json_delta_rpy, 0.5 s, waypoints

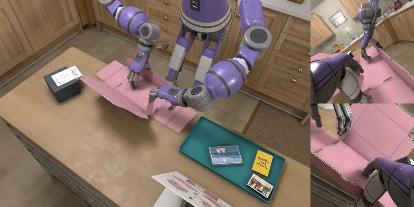R 453 -31 20, -8 1 -100, 100 -5 -8, 77, tips 15 1 125, 19 92 125, 4 94 124, -12 85 122. L 542 144 61, -1 -31 -95, 2 95 -31, 63, tips 15 -8 125, 21 -85 125, 4 -85 125, -12 -86 122. Base. Camera 1086 476 864, -51 -35 -79, -56 83 0

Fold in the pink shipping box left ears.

{"right": {"position": {"x": -5.9, "y": 0.1, "z": -12.2}, "rotation": {"roll": -0.3, "pitch": 2.7, "yaw": 0.3}, "grip": 0.76, "thumb": {"thumb_x": 0.0, "thumb_y": 0.2, "thumb_z": 0.1}, "index": {"index_x": 1.5, "index_y": -4.9, "index_z": 0.9}, "middle": {"middle_x": -0.1, "middle_y": -2.7, "middle_z": 1.0}, "ring": {"ring_x": 0.0, "ring_y": -0.1, "ring_z": 0.0}}, "left": {"position": {"x": -100.2, "y": 60.8, "z": 20.2}, "rotation": {"roll": -0.1, "pitch": -0.1, "yaw": 5.8}, "thumb": {"thumb_x": 0.1, "thumb_y": 0.2, "thumb_z": 0.0}, "index": {"index_x": -0.1, "index_y": -0.2, "index_z": 0.0}, "middle": {"middle_x": 0.0, "middle_y": -0.7, "middle_z": 0.1}, "ring": {"ring_x": 0.0, "ring_y": -0.2, "ring_z": 0.0}}, "base": {"forward": -0.5, "left": 0.0, "turn_left": 0.0}}
